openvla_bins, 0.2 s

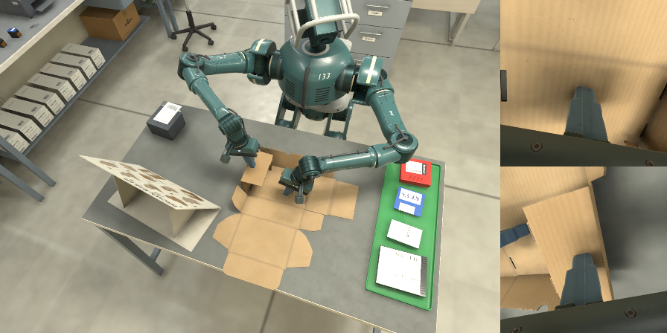R 7 -9 1166, 34 60 72, -88 -7 47, 0. L 137 96 1183, -25 45 86, -91 -42 -4, 0. Base. Camera 1059, -9 -55 -83

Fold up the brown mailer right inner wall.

138 125 118 131 119 132 1 128 128 128 128 128 128 0 128 128 128
